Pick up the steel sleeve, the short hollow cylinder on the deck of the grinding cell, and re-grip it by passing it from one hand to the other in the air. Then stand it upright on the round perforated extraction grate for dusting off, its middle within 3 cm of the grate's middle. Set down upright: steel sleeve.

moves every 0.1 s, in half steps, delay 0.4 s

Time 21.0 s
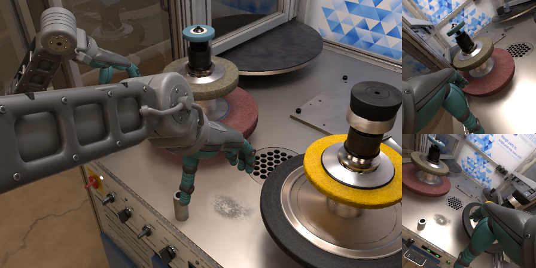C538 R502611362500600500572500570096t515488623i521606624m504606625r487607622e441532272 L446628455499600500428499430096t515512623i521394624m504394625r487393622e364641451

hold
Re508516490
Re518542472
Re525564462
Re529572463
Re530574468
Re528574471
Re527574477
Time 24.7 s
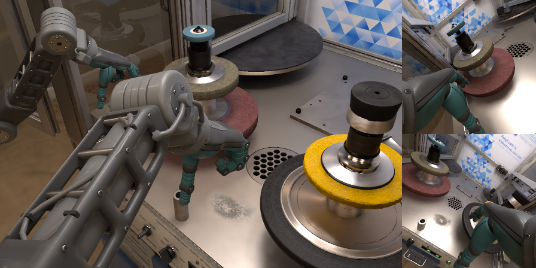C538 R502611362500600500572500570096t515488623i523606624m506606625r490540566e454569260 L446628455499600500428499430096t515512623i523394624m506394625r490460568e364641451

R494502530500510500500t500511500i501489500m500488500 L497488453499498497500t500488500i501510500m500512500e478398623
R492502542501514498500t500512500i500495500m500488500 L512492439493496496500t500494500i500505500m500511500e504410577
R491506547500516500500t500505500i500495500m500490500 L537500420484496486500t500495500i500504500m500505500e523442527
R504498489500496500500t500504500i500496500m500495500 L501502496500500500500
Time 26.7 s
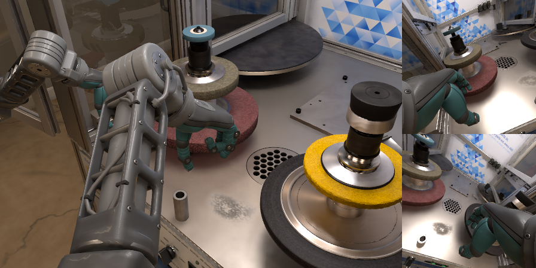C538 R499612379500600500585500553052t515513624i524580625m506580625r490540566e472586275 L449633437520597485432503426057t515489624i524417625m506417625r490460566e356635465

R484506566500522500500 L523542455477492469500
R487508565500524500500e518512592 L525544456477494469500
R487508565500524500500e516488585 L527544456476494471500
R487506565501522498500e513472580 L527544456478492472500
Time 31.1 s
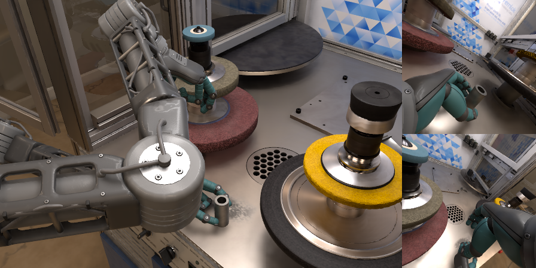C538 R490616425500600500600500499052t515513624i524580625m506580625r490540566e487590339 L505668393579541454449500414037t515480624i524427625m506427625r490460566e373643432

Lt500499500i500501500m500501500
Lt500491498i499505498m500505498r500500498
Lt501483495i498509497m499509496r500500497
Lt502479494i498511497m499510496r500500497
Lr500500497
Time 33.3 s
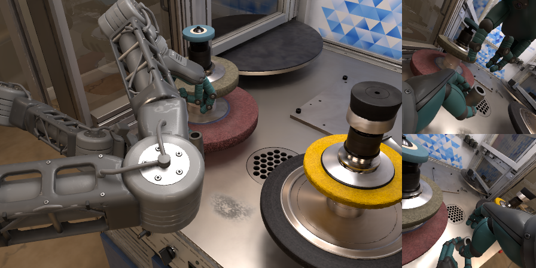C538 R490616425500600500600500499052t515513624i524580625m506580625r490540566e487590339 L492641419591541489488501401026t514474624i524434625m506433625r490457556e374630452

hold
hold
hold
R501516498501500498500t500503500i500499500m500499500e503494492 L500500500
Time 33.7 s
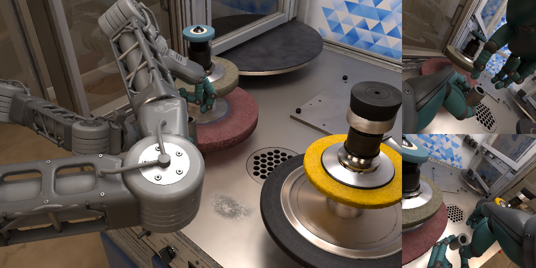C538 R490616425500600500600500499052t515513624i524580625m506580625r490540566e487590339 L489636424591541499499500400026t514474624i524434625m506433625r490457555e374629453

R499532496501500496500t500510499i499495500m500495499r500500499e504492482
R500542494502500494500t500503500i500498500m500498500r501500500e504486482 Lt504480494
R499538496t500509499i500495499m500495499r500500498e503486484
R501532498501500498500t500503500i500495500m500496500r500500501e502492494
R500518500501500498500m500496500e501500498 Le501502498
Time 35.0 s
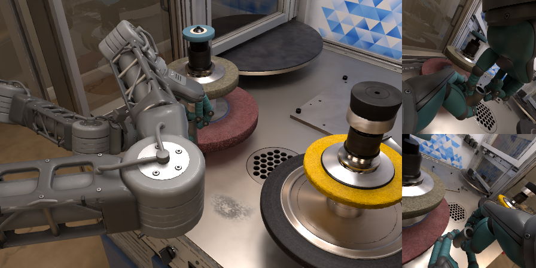C538 R490627424504600501600496500030t515524625i523568626m506569625r490540566e487588336 L489636424591541499499500400026t515474624i524434625m506433625r490457555e374629453

Rt501520495i499490498m500494497r500500497
Rt501521494i499489497m500492496
Rt501521494i499488497m500491497r500500497
Rt502521494m500491497r500500497 Lt501489498i499506499m500505499
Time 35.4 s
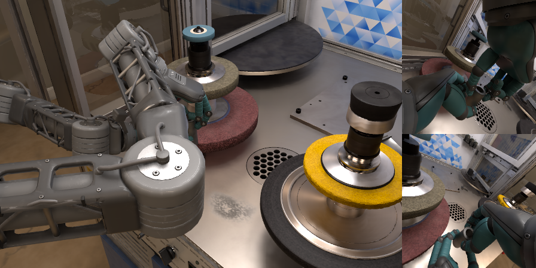C538 R490626424504600501600496500027t515524625i524567625m506565626r490540566e487588336 L489636424591541499499500400026t515474624i524434625m506433625r490457555e374629453

Rt502522493i498487496r500500497 L498500499t499500500i500501500m500500501
Rr500500497 Lt500502500i500498500m500498500
Rm499490496r500501497 Lt500504500i500496500m500496500
Rt502523493 Lt500509499i500489499m500489499r500501503
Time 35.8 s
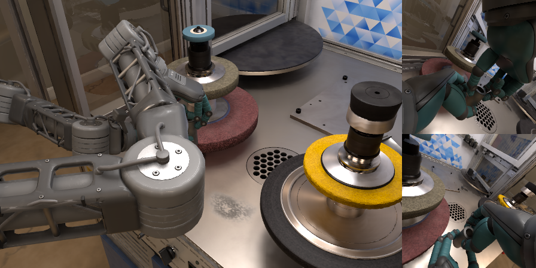C538 R490626424504600501600496500024t515527625i524566626m506565625r490540563e487588336 L489636424591541499499500400026t516474624i524434625m506433625r490457555e374629453

Rt503523493r500501498 Lt500511500i500487500m500488500r500502506
R512496502 L497500501t500508500i500491500r500503507
R531496502500496500500r500501498 L491500501t500505500i500494500m500494500r500501506
R555500506500488500500 L483500501t500503500m500497500r500500504
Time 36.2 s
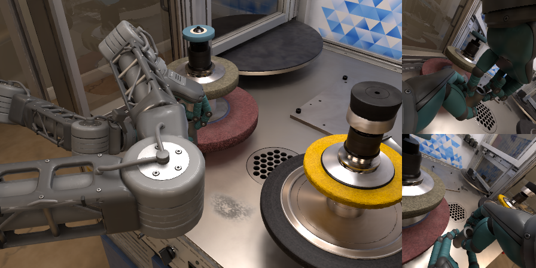C538 R490627424504600501600497500024t515527625i525566626m506565625r490541559e487588336 L489636424591541499499500400031t515477624i524431626m506431626r490457555e374630453

R572508511500476500500 L475500500r500500503
R583518517500468500500 L468500500
R586524520500462500500 L466500499e482504517
R587530523499460502500 L464500501e482504517
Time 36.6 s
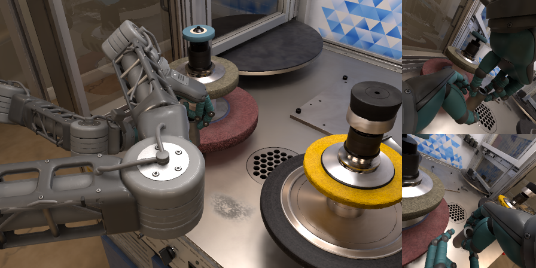C538 R493627424503600501600497500024t515527625i525566626m506565625r490542557e487588335 L488636424591541499499500400054t515488624i524418625m506419625r490460563e373630454

R589534523499460502500 L464498501e480504516
R587538524502462501500 L464500501e479508514
R584540526502462501500 L465498499e481506513
R582546525500462500500 L465498499e481506513
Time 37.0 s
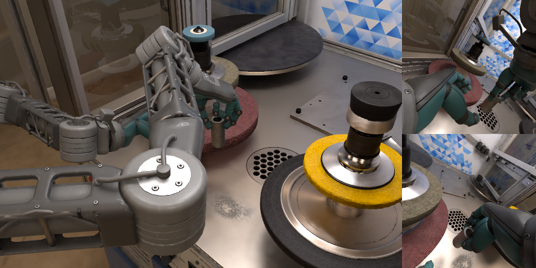C538 R508630427503600501598497520024t515527625i525566626m506565625r490542556e488589330 L482636424591541499499500400058t515490624i524417625m506417625r490460566e370631456

R580548525500460500500 L464496501e481504513
R573552522502462501500 L466496501
R563554521502468501500 L470498501
R549554516502478501500 L477498501
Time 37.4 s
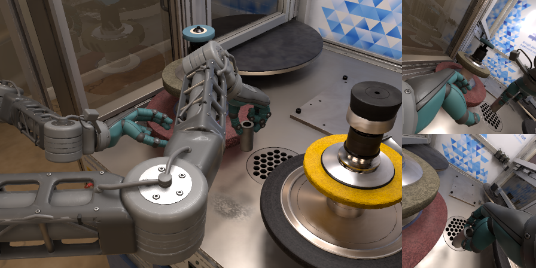C538 R526638431501600501589499546024t515527625i525566626m506565625r490542556e488592329 L474635424591541499499500400058t515490624i524417625m506417625r490460566e366632460

R532552513500488500500 L485498501
R516544508501496498500 L491498501
R507530504
R504516501t504523493i497487496r500501500
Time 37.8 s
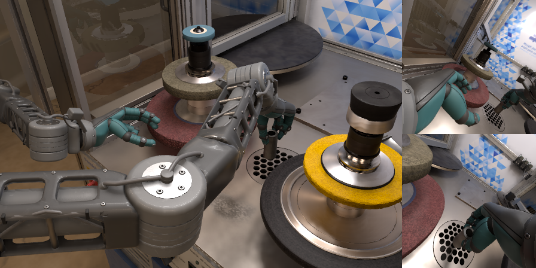C538 R541648435500600500575500566024t515527625i525566626m506565625r490542556e487596335 L467635424591541499499500400058t515490624i524417625m506417625r490460566e361633462

R501508503
R499504502
L500500500
hold
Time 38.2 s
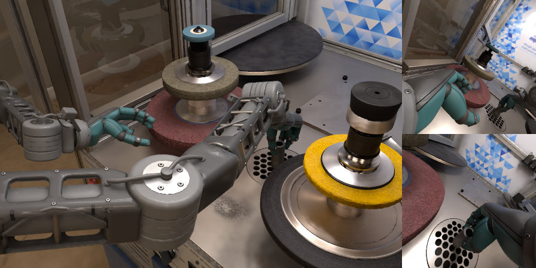C538 R545657437500600500571500570024t515527625i525566626m506565625r490542556e485600340 L465634425591541499499500400058t515490624i524417625m506417625r490460566e360634463

hold
hold
hold
R498502499
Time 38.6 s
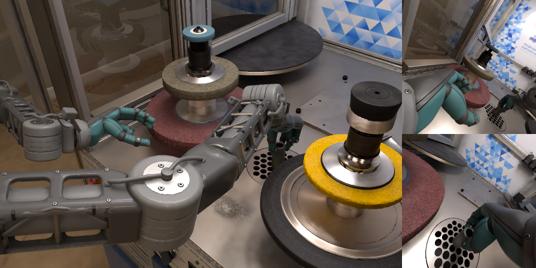C538 R545658437500600501571499570024t515527625i524566626m505565625r490543556e485600340 L465634424591541499499500400058t515490624i524417625m506417625r490460566e360634463

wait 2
Rt503518495i499490497m500493497
R497500501t501506499i500496499m500498499
Rt500499500i500501500m500501500
Rt500497500i499503500m500503500
Rt500495500i499505500m500505500
R500498500t500499500i500501500m500502500r500499502
R501482498t500494500i500507500m500507500r500498504e503488497
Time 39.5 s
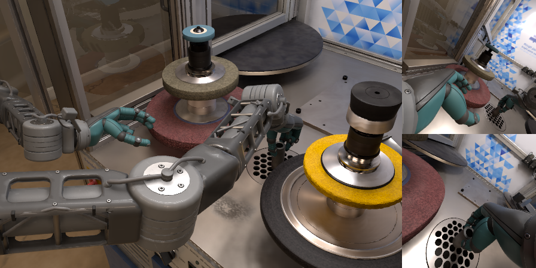C538 R545658437500600501571499570025t515526625i524567626m505565625r490543556e485600340 L465634424591541499499500400058t515490624i524417625m506417625r490460566e360634463

R499462497t500484499i500517499m500517500r500498506e506480494
R493438496m501516500r500498506e508472484
R484424491i500509500r500499505e511468478
R469420479e511466455
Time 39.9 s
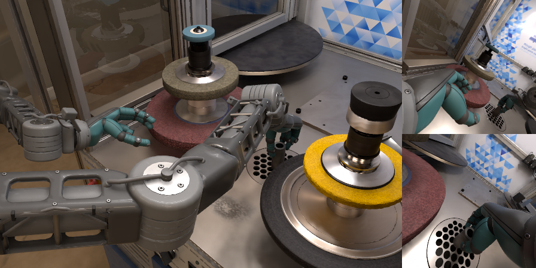C538 R545658437500600500571499570033t515522625i523571626m505570625r490543556e485600340 L465634424591541499499500400058t515490624i524417625m506417625r490460566e360634463

R454426472t500499500m500501500r500500502
R451434471
R457444477
R470458484
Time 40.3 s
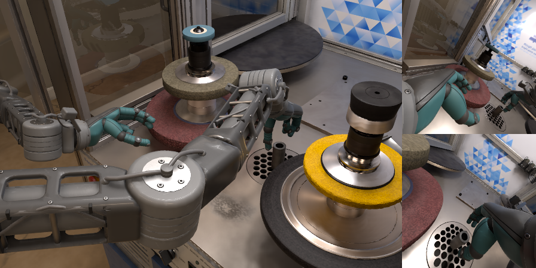C538 R543647436500600501571499570064t515507624i523587625m506586625r490540564e486595337 L465634425591541499499500400058t515490624i524417625m506417625r490460566e360634463

R480470489
R491484495
hold
hold
